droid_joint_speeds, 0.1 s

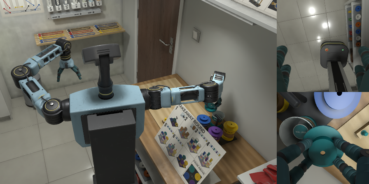R joints 67 101 -88 68 -78 73 88, 275 -701 154, 0 0 -100, 54 84 0, 32, tips 19 -24 131, 19 24 131, -19 25 131, -19 -25 131. L joints 105 38 -93 85 -79 97 -43, 524 181 330, 0 0 -100, 0 -100 0, 112, tips 19 66 131, 19 -66 131, -19 -66 131, -19 66 131. Torso joints 760. Base. Camera -824 67 1207, 77 -19 -61, -23 -97 2

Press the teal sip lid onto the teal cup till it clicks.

[-0.07, 0.01, 0.02, -0.34, 0.13, 0.06, -0.36, 0.84, 0.000, 0.000, 0.000, 0.000, 0.000, 0.000, 0.000, 0.000, 0.000, 0.000, 0.000, 0.000, 0.00, 0.00, 0.00, 0.00, 0.00, 0.00, 0.00, 0.00, 0.000, 0.000, 0.000, 0.000, 0.000, 0.000, 0.000, 0.000, 0.000, 0.000, 0.000, 0.000, 0.001, 0.000, 0.000, 0.00]
